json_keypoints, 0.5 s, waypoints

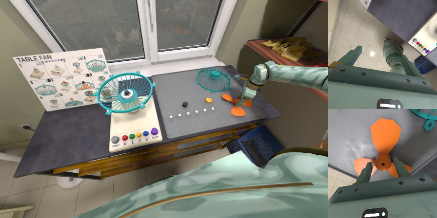R 403 -590 42, 0 0 -100, 68 -73 0, 60. L 305 417 386, 0 -1 -100, 28 -96 0, 110. Base. Head -18 55. Camera 145 -23 556, 55 -18 -82, -32 -95 0
{"right": {"points": [402.7, -589.7, 161.7, 375.5, -560.4, 41.7, 429.9, -618.7, 41.6]}, "left": {"points": [305.5, 417.6, 506.0, 323.5, 354.6, 386.3, 286.7, 479.3, 385.8]}, "base": [0.0, 0.0, 0.000], "head": [-0.320, 0.956]}

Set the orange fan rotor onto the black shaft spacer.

{"right": {"points": [403.0, -589.9, 157.6, 376.0, -560.7, 37.6, 430.4, -619.0, 37.7]}, "left": {"points": [305.4, 418.2, 506.7, 323.3, 354.9, 387.1, 286.5, 479.5, 386.2]}, "base": [0.0, 0.7, 0.000], "head": [-0.313, 0.956]}
